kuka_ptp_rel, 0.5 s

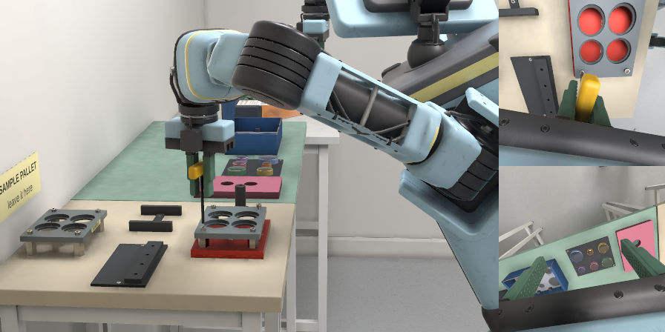R joints 25 120 28 110 126 -99 31, 375 -398 247, 0 0 -100, 0 100 0, 110. L joints 154 33 -117 102 117 -79 140, 497 165 121, 0 0 -100, -99 15 0, 15. Torso joints 384. Base. Camera 127 1398 511, 22 -94 -26, -98 -22 -2

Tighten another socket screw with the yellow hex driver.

L: PTP_REL {A1 -1.83, A2 0.59, A3 0.92, A4 0.83, A5 -1.96, A6 0.37, A7 -6.57}
L: GRIP(0.4)
